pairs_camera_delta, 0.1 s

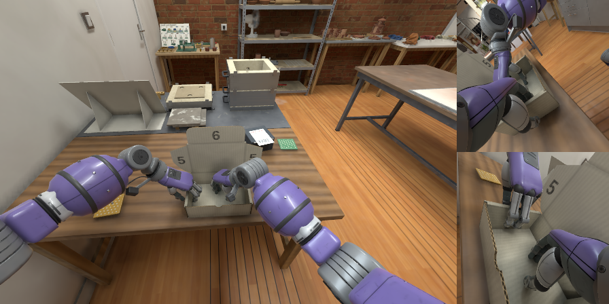R -21 158 658, -1 74 67, -70 -48 53, 35, tips 14 23 124, 24 73 125, 7 74 125, -10 40 66. L -151 161 615, -1 70 71, -100 5 -6, 26, tips 15 -38 123, 23 -79 125, 6 -79 125, -10 -42 57. Base. Head -4 42. Camera 1313, 0 -75 -67

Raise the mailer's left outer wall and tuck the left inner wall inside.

R: position x=+1 y=+5 z=+2 rotation rx=-0.4 ry=+0.2 rz=-0.2 grip=+5 thumb thumb_x=+3 thumb_y=-3 thumb_z=+1 index index_x=-1 index_y=+2 index_z=+0 middle middle_x=-1 middle_y=+1 middle_z=+0 ring ring_x=+0 ring_y=+0 ring_z=-1 | L: position x=-1 y=+3 z=+3 rotation rx=-0.6 ry=-0.3 rz=+0.1 grip=+40 thumb thumb_x=+0 thumb_y=+28 thumb_z=+1 index index_x=+0 index_y=-17 index_z=+0 middle middle_x=+0 middle_y=-18 middle_z=+0 ring ring_x=+0 ring_y=+2 ring_z=+9
